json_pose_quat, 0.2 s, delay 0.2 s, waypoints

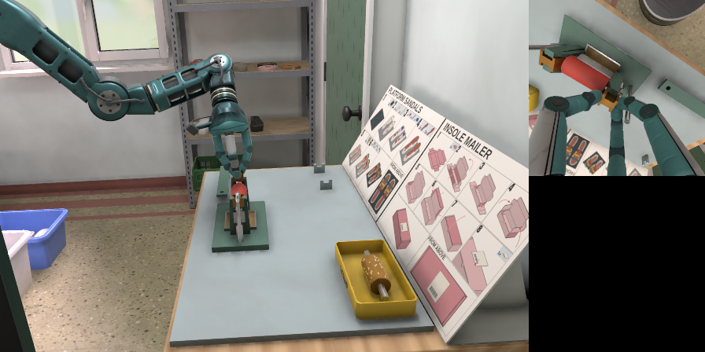R 580 37 1028, 13 -13 -98, -3 99 -14, 14, tips 0 -33 152, 6 3 153, -6 3 153. Base. Camera 656 -984 1413, -1 93 -37, 100 0 -4
{"arm": {"position": [0.580, 0.037, 1.028], "rotation": [0.065, -0.022, 0.995, -0.067], "gripper": 0.014, "thumb": [0.000, -0.033, 0.152], "index": [0.006, 0.003, 0.153], "middle": [-0.006, 0.003, 0.153]}, "base": [0.000, 0.000, 0.000]}

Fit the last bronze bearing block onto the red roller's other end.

{"arm": {"position": [0.580, 0.038, 1.015], "gripper": 0.019, "thumb": [0.000, -0.021, 0.148], "index": [-0.015, -0.008, 0.140], "middle": [0.014, -0.009, 0.139]}}
